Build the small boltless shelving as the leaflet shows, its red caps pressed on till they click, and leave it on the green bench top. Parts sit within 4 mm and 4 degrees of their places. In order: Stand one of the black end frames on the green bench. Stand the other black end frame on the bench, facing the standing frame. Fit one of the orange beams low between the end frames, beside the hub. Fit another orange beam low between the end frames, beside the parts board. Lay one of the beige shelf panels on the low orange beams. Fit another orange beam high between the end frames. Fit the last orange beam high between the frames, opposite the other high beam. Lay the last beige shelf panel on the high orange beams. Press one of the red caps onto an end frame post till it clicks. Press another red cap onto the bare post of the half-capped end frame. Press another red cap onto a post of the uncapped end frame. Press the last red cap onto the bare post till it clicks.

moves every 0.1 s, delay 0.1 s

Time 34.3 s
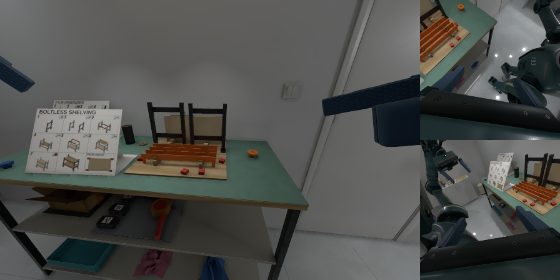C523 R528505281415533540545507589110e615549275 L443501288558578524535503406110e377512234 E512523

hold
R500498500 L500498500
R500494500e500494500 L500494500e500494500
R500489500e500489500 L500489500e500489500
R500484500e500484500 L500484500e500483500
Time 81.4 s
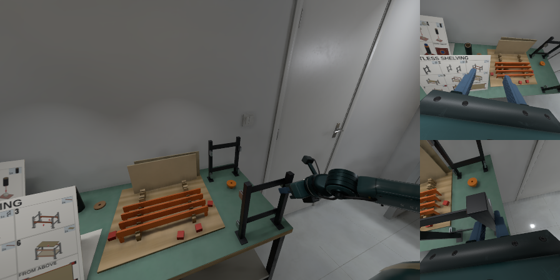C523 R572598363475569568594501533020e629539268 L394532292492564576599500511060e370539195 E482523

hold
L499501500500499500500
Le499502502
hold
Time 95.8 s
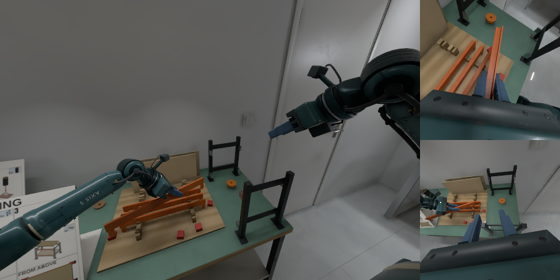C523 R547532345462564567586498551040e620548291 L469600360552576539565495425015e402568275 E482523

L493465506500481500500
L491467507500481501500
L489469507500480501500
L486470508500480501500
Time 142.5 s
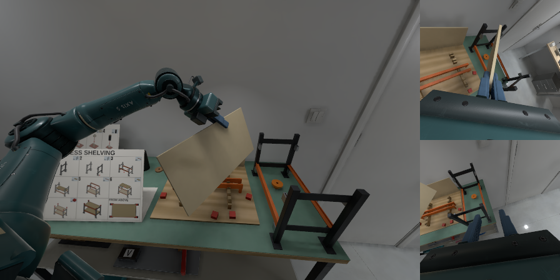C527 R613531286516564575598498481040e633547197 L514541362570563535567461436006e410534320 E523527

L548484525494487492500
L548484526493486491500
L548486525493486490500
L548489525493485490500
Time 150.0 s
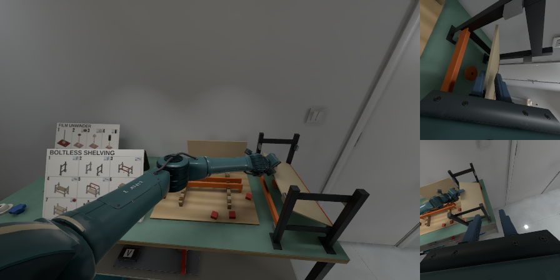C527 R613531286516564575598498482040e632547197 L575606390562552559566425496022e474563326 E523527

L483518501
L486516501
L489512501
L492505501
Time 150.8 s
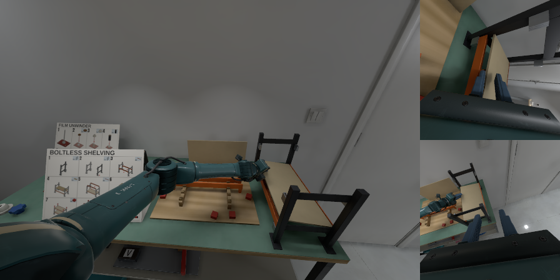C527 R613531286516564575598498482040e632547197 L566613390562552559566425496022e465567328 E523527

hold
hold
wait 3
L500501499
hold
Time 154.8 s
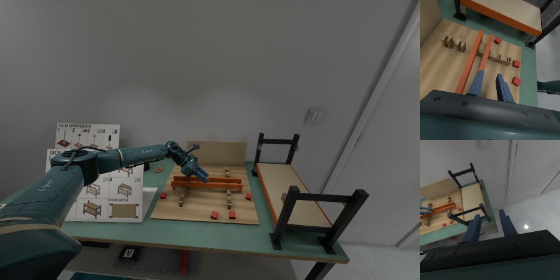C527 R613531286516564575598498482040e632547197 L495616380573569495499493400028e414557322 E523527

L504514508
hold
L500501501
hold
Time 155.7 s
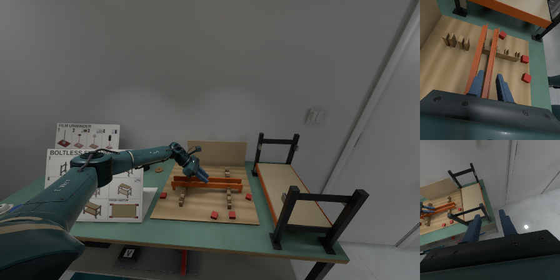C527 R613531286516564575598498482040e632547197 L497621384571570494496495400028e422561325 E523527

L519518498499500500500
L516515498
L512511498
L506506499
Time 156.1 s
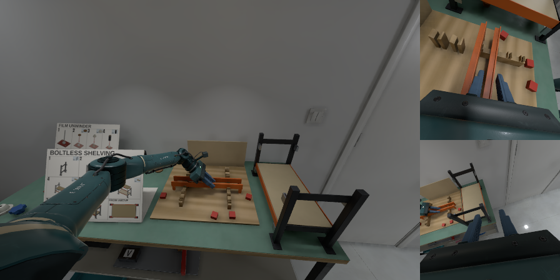C527 R613531286516564575598498482040e632547197 L505629383571570492495493400028e429565327 E523527

hold
hold
L500500500500500500472
hold
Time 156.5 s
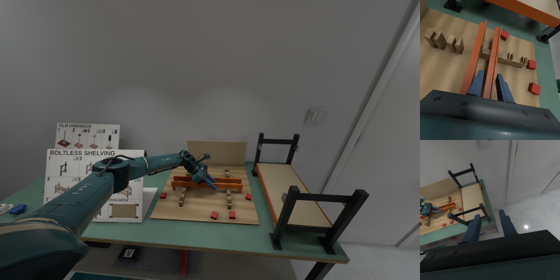C527 R613531286516564575598498482040e632547197 L506630383571570492495493400028e431566327 E523527

hold
hold
hold
hold
L499485500
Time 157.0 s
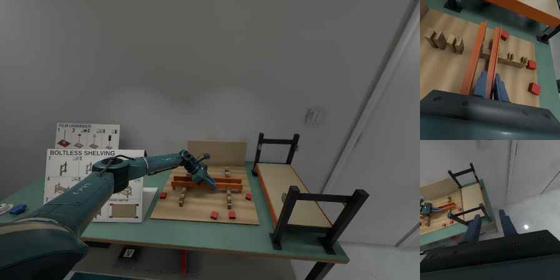C527 R613531286516564575598498482040e632547197 L506630383571570492495493400015e431566327 E523527

L499469500500499500500
L499453500501493500500e476470500
L497447499501487501500
L495448497501483500500
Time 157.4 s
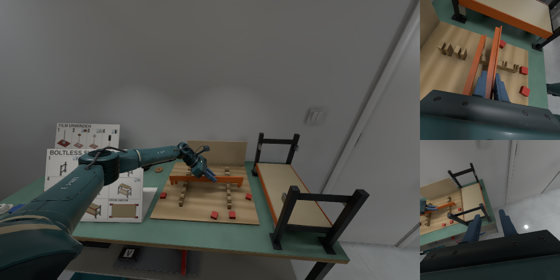C527 R613531286516564575598498482040e632547197 L506616383571570498502494400015e425559327 E523527

L494453495501481500500
L493459493501481500500
L493461492501481500500
L492463492500481500500
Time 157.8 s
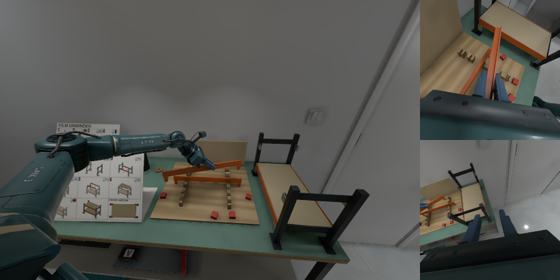C527 R613531286516564575598498482040e632547197 L503597380569570518529496404015e412546322 E523527

L491464491500480500500
L490465490500480500500e485474486
L489466489501480500500
L489465487500480501500
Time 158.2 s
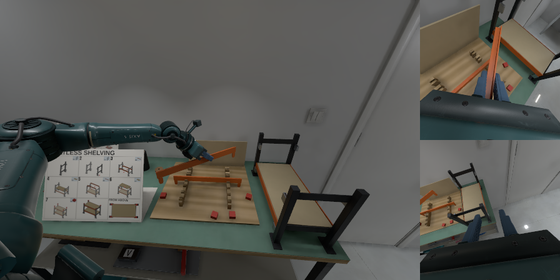C527 R613531286516564575598498482040e632547197 L499582376561570537555497416015e404534316 E523527

L488465486500480501500
L486462484501480500500
L485460482501481500500
L486463482500484500500e495486491
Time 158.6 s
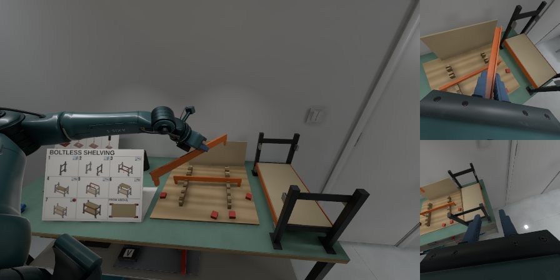C527 R613531286516564575598498482040e632547198 L494567369548570554576498435015e399528311 E523527

L488469484500488501500
L493482490499493501500
hold
L500500501
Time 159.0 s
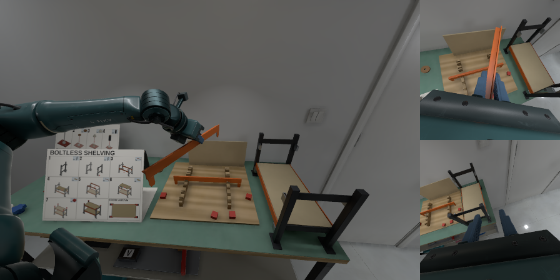C527 R613531286516564575598498482040e632547197 L490557364539570560585498447015e398524308 E523527

hold
hold
B501498500
B502495500
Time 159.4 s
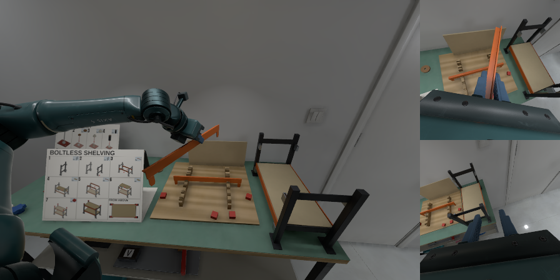C527 R613531286516564575598498482040e632547197 L490557364539570560585498447015e398524308 E523527

L500500500500500500500 B504491500
B506488500
B507484500
B508480500
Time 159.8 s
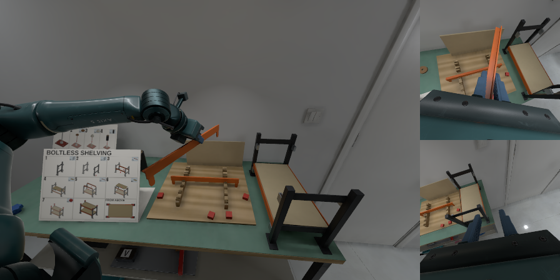C527 R613531286516564575598498481040e632547197 L490557364539570560585498447015e397524308 E523527

B510477500
L501499499 B511474500
B512472500
B513469500
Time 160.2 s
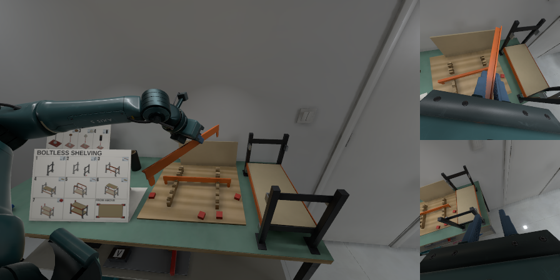C527 R613531286516564575598498482040e631547197 L490557364539570560585498447015e396524308 E523527

B515467500
B516465500
B516463500
B516462500
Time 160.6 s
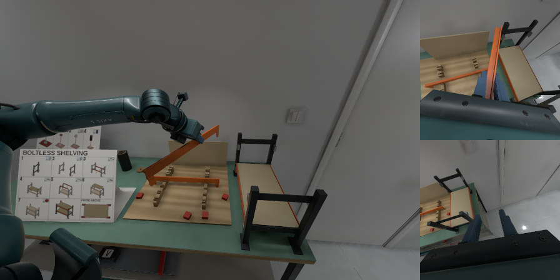C527 R613531286516564575598498482040e630547197 L490557364539570560585498447015e396524308 E523527

B517461500
B517460500
B517460500
B517460500
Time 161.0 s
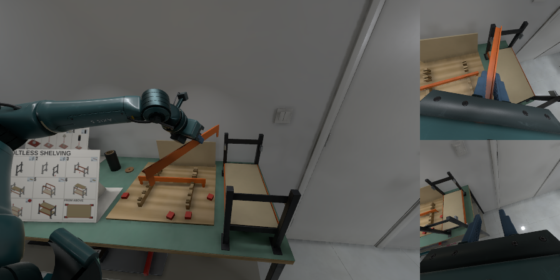C527 R613531286516564575598498482040e630547197 L490557364539570560585498447015e395524308 E523527

B518460500
B517461500
B517462499
B516464499
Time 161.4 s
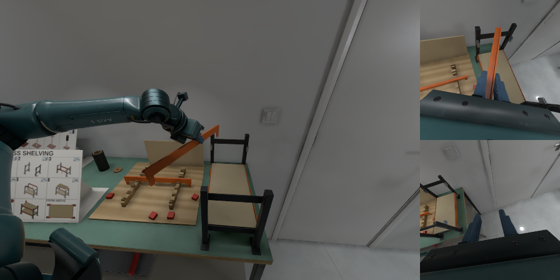C527 R613531286516564575598498482040e630547197 L490557364539570560585498447015e395524308 E523527

B515465500
B514467501
B513469500
B512472500
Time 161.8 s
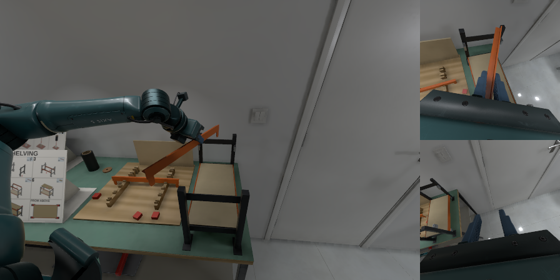C527 R613531286516564575598498482040e631547197 L490557364539570560585498447015e396524308 E523527

B511475500
B510479500
B508482500
B506485500
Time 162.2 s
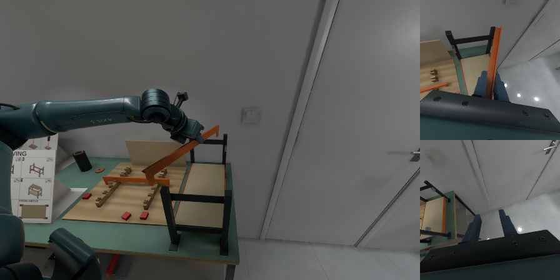C527 R613531286516564575598498482040e631547197 L490557364539570560585498447015e396524308 E523527

B505488500
B504492500
B502496500
hold
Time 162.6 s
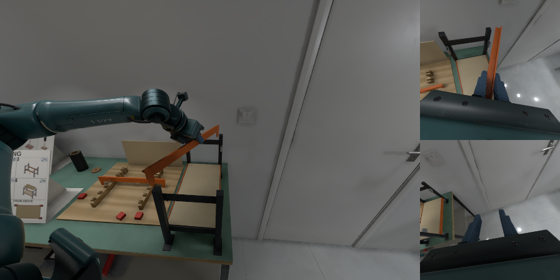C527 R613531286516564575598498482040e632547197 L490557364539570560585498447015e397524308 E523527

hold
hold
hold
hold
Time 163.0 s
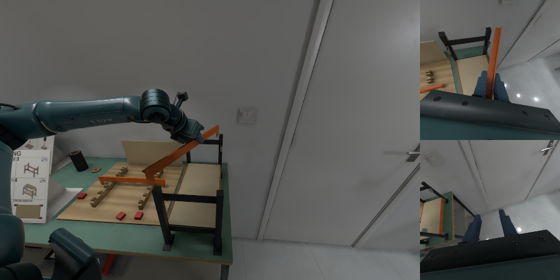C527 R613531286516564575598498482040e632547197 L490557364539570560585498447015e398524308 E523527

L510500506500496500500
L520500514500491500500
L527502519500486501500
L529503520500484501500
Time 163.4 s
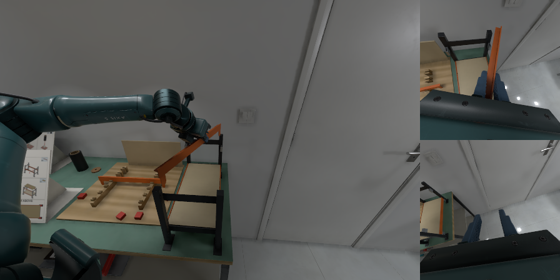C527 R613531286516564575598498481040e633547197 L495557368533570563589498455015e403521312 E523527

L527506518500482500500
L525509517500482500500e548487517
L522517516500483500500e547493515
L519523514500485500500e542500513
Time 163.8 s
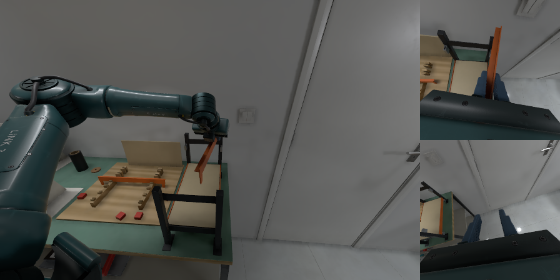C527 R613531286516564575598498481040e632547197 L506561376515571569598499479015e423515321 E523527

L511524508500489500500
L504520503500494500500
L500512500
hold
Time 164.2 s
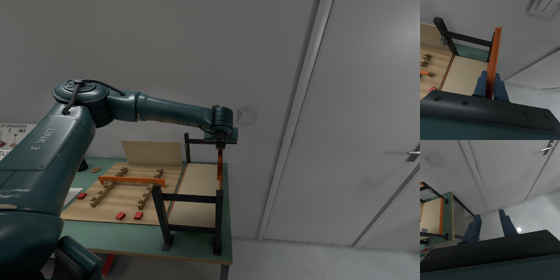C527 R613531286516564575598498482040e632547197 L510570379505571570600499494015e435516325 E523527

L500500499
hold
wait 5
L499502500500500501500
L499505500
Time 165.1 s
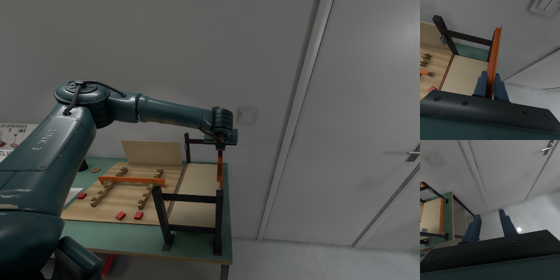C527 R613531286516564575598498482040e632547197 L510571379505571570600499493015e435517325 E523527

L500511500
L501514500
L500515500
L500513499
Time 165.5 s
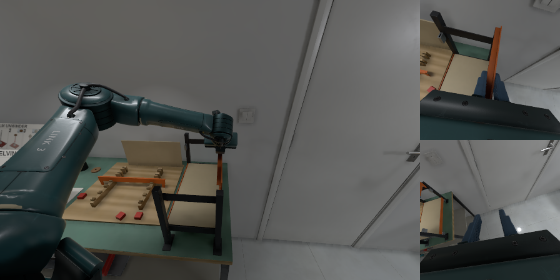C527 R613531286516564575598498482040e632547197 L510575379505571570600500493015e436518326 E523527

L500508499
hold
hold
hold
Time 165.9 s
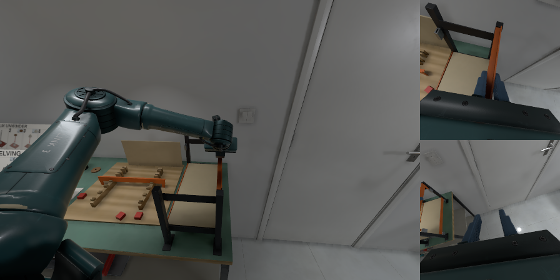C527 R613531286516564575598498482040e632547197 L510578379505571570600500493015e436520327 E523527

L499501500
L499502500
L500504500
L500505500
L500505500
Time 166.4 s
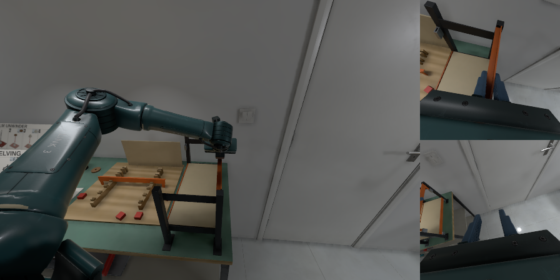C527 R613531286516564575598498482040e632547197 L510580379505571570600500493015e436521327 E523527

L500504499
L500502499
hold
hold
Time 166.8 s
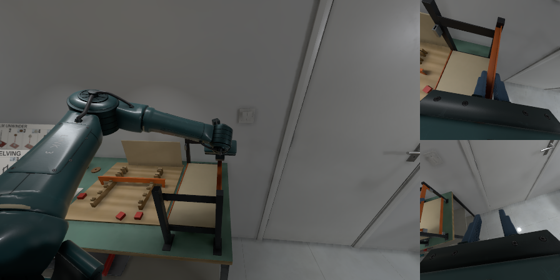C527 R613531286516564575598498482040e632547197 L510581379505571570600500493015e437521327 E523527

L500504500
L500508500
L500511499e503502501
L500510499e503501501
L500508499
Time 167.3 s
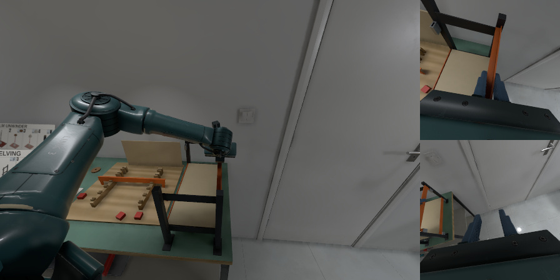C527 R613531286516564575598498482040e632547197 L510584379505571570600500493015e437522328 E523527

L500507500
hold
hold
hold
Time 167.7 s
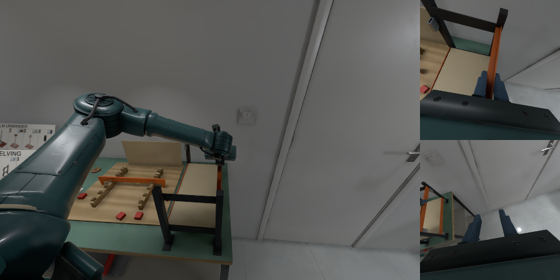C527 R613531286516564575598498482040e632547197 L510587379505571570600500493015e438523328 E523527

L500500500
hold
hold
hold
L500500500500500500517
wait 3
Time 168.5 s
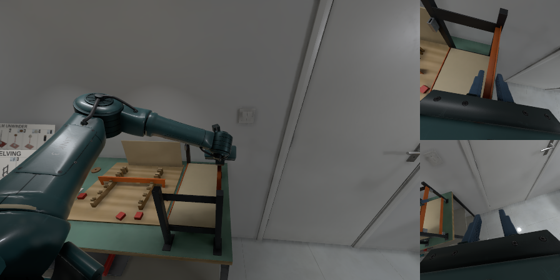C527 R613531286516564575598498482040e632547197 L510587379505571570600500493031e438523328 E523527

L500495500
L499482500
L494468502500498500500
L483460507500495500500
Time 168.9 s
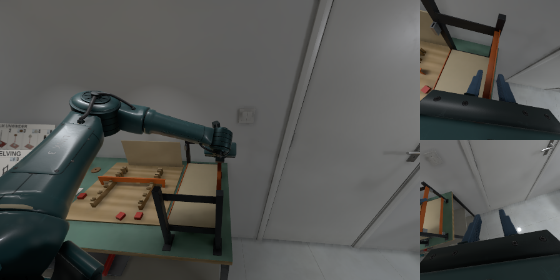C527 R613531286516564575598498482040e632547197 L510582379505571570600500493032e437522328 E523527

L471460513500491501496e484483490
L460465518500487501500e482486490
L455471520500484501500e483491492
L452477520500482501500e484494493
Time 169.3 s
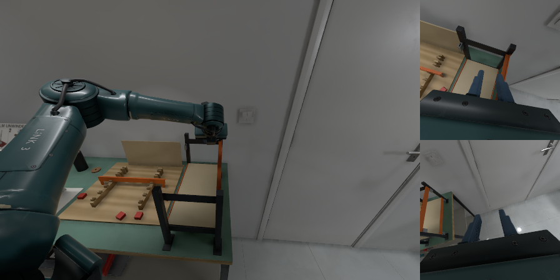C527 R613531286516564575598498482040e632547197 L497566385494571570600501508028e431516324 E523527

L451483519500481501500e487496494
L450491517499481501500
L451498515500481501500
L452506511500481501500
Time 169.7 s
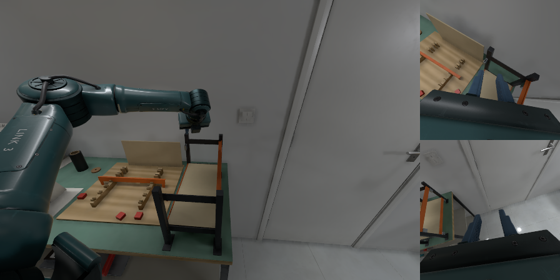C527 R613531286516564575598498482040e632547197 L476560392475572565594502534028e425515321 E523527

L454512508500481501500
L456517506500481501500
L458521504500481501500e494507500
L460524502500481501500
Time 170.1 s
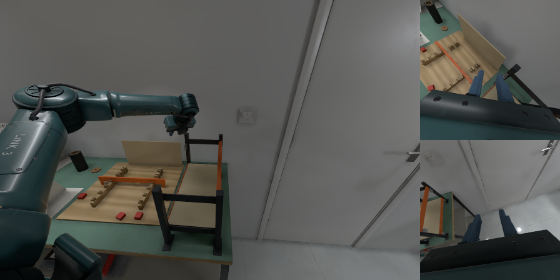C527 R613531286516564575598498482040e632547197 L457566395457571555581503559028e420518321 E523527

L462525500500481500500
L463528499499481500500
L464530498499481501500
L465532497499481501500
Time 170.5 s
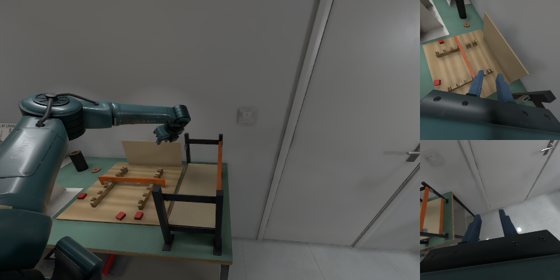C527 R613531286516564575598498482040e632547197 L441577395443572541562504579028e419523322 E523527

L465533497500481500500e498521505
L464534497500481500500e497523504
L463535496499482500500
L462537496499482500500
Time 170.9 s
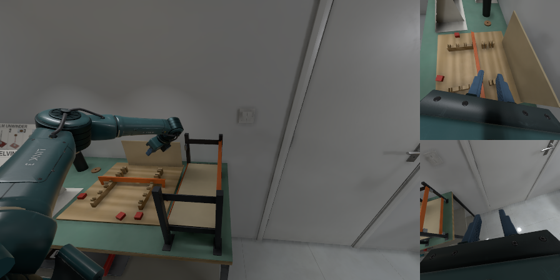C527 R613531286516564575598498482040e632547197 L426591394434572523537505593028e418531324 E523527

L461538496499482500500
L461539497499484500500
L462538497500486500500
L463537498500490500500
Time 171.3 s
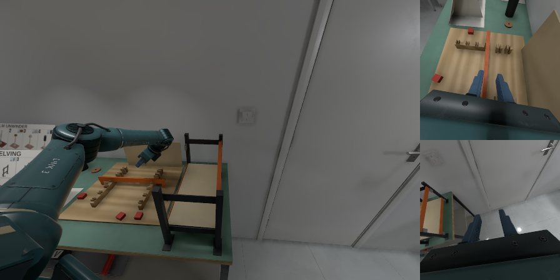C527 R613531286516564575598498482040e632547197 L409608392431572504513507599028e419540325 E523527

L467533499500494500500
L475525499500497500500
L485516500
L493507500
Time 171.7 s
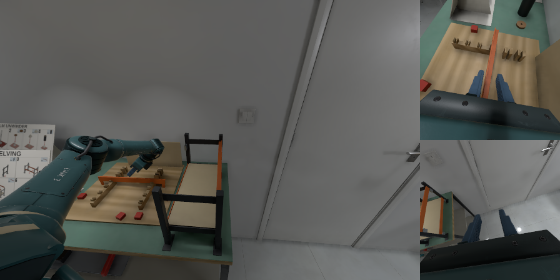C527 R613531286516564575598498482040e632547197 L396620391430572498504507600028e419549326 E523527

hold
hold
hold
hold
L492507500500500501500
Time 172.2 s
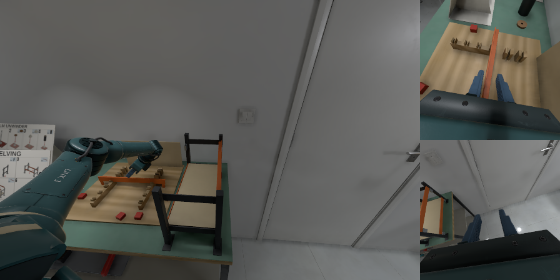C527 R613531286516564575598498482040e632547197 L395621391430572498505507600028e419550326 E523527

L485514500
L480519499499500501500
L481519500
L485516500
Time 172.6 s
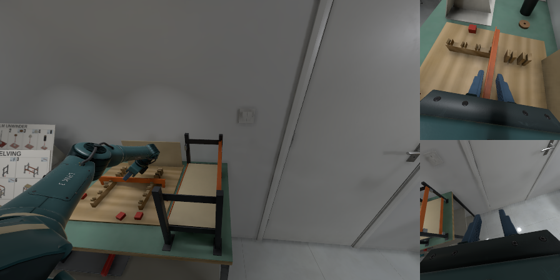C527 R613531286516564575598498482040e632547197 L389627391429571498504508600028e420554326 E523527

L489511500
L494506500
L498502500
hold
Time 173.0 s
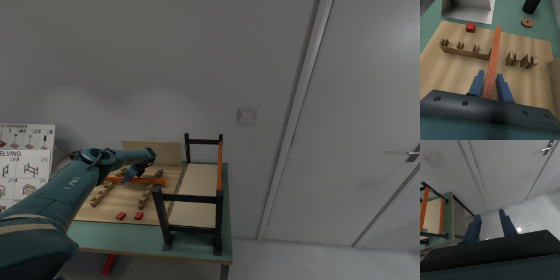C527 R613531286516564575598498482040e632547197 L385631391429571498504507600028e421558325 E523527

L500499500500500500472
hold
hold
hold
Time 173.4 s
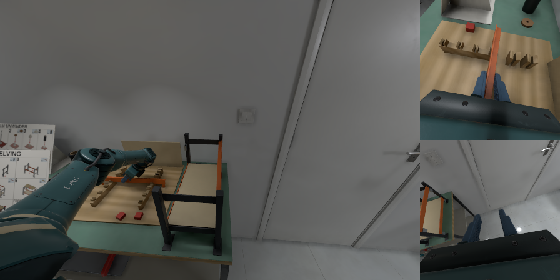C527 R613531286516564575598498482040e632547197 L385631391429571498505507600015e421558325 E523527

hold
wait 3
L500485500
L502468500500501500500
L511456501501507499500
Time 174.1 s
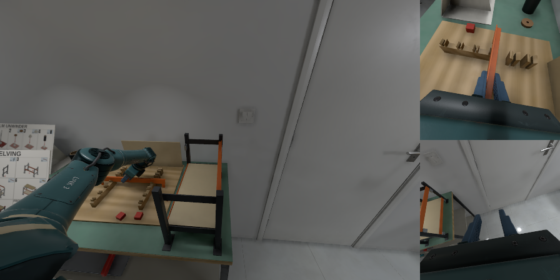C527 R613531286516564575598498482040e632547197 L385629391429571498504508600015e420556325 E523527

L521453503501514499500
L528457504501518500500
L532464505500519500500
L533470505500519500500
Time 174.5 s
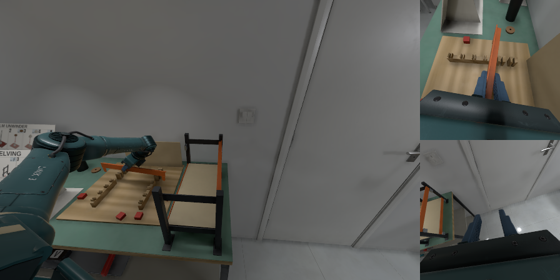C527 R613531286516564575598498482040e632547197 L393611392431571511522506597015e409543320 E523527

L532472505501519499500
L531475504501519499500
L531477504501519499500
L531478503500520499500
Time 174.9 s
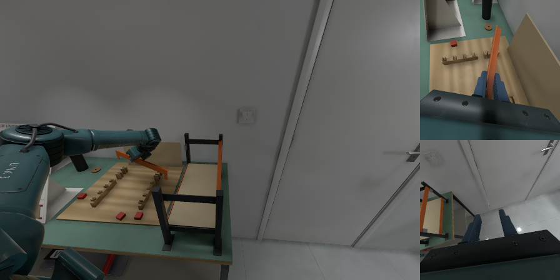C527 R613531286516564575598498482040e632547197 L406599394437571531548505587015e403537316 E523527

L531478502500520499500
L530479500501519499500
L530480499501519499500
L531481498500519499500
